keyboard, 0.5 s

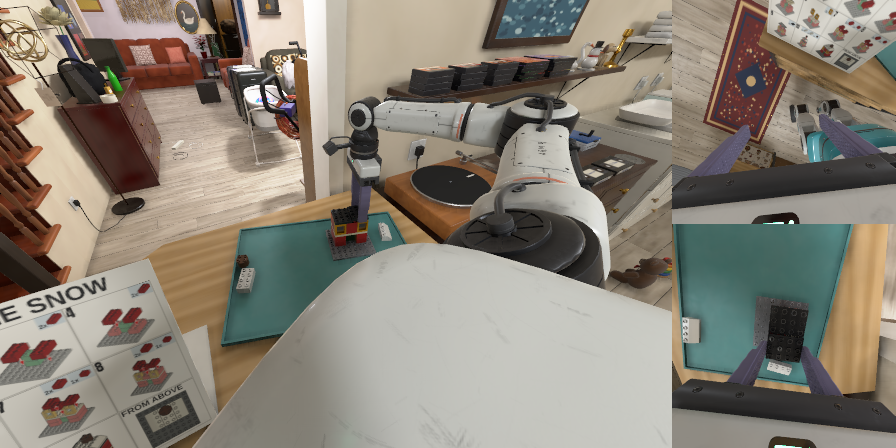R 65 420 558, 0 100 -1, -20 1 98, 63. L -301 150 -210, 0 100 0, 50 0 87, 128. Base. Head -60 40. Camera 532, 0 65 76, 100 0 0

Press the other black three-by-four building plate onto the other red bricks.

R> f14 x10
